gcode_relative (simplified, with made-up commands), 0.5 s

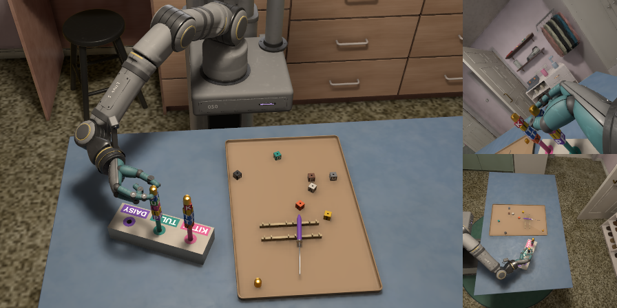R 625 -189 1012, 37 93 -6, 93 -37 -1, 10, tips 12 23 104, 13 56 106, 5 36 62. Base. Camera 1356 -87 1852, -70 6 -71, 8 100 0

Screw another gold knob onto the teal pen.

G91 G1 X-0.1 Y-0.3 Z1.1 A0.0 B0.1 C-3.5 S3.2
M100 (thumb) 0.4 3.9 0.0
M100 (index) 0.1 -5.0 0.1
